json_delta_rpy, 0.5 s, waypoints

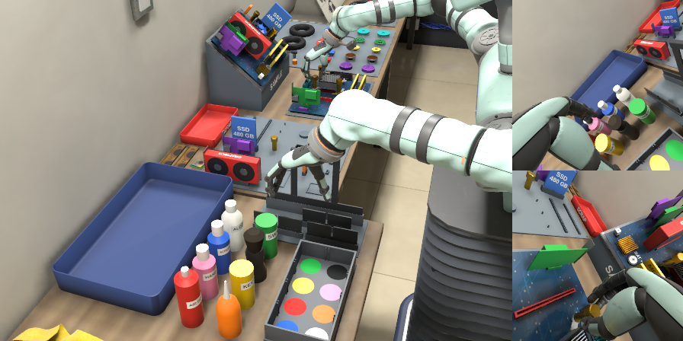R 601 -384 65, -1 -1 -100, 91 40 -2, 19, tips 12 24 105, 20 55 106, 5 55 106. L 424 407 234, -6 0 -100, -100 -1 6, 81, tips 13 10 103, 18 -89 104, 3 -90 105. Base. Camera 216 1151 841, 30 -76 -58, -94 -34 -4

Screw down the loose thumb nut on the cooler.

{"right": {"position": {"x": 1.7, "y": -0.1, "z": 0.1}, "rotation": {"roll": 0.5, "pitch": -0.8, "yaw": 22.8}, "grip": 0.00, "thumb": {"thumb_x": 0.9, "thumb_y": 10.5, "thumb_z": -2.5}, "index": {"index_x": -0.1, "index_y": -9.0, "index_z": -2.0}, "middle": {"middle_x": 0.0, "middle_y": -7.4, "middle_z": -1.9}}, "left": {"position": {"x": 0.7, "y": 0.1, "z": -0.3}}, "base": {"forward": -0.1, "left": 0.0, "turn_left": 0.0}}
